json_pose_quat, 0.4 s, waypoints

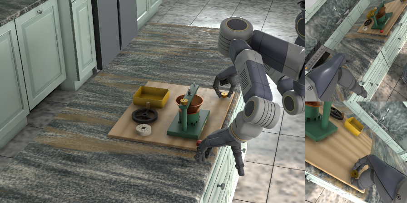R 366 -469 907, -1 1 -100, 98 -18 -1, 21, tips 15 29 124, 25 64 126, 6 65 125, -10 43 56, -22 42 51. L 369 290 1084, 0 0 -100, -82 57 0, 96, tips 15 12 123, 21 -105 124, 4 -106 125, -13 -107 122, -28 -104 102. Base. Camera 384 1392 1865, 14 -87 -47, -99 -14 -3
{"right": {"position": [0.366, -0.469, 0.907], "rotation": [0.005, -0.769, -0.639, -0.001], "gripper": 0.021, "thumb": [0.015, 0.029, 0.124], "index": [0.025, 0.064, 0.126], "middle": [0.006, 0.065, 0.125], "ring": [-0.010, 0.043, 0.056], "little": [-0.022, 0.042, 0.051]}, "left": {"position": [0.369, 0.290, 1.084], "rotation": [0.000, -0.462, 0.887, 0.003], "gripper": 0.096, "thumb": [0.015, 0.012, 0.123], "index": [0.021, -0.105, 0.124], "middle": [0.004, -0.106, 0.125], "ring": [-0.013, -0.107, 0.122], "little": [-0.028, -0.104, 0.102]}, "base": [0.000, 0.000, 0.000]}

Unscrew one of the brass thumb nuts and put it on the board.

{"right": {"position": [0.366, -0.468, 0.906], "rotation": [0.004, -0.768, -0.640, 0.000], "gripper": 0.033, "thumb": [0.015, 0.021, 0.124], "index": [0.024, 0.072, 0.125], "middle": [0.006, 0.071, 0.125], "ring": [-0.010, 0.041, 0.057], "little": [-0.021, 0.041, 0.052]}, "left": {"rotation": [0.001, -0.462, 0.887, 0.001], "index": [0.021, -0.106, 0.124]}}
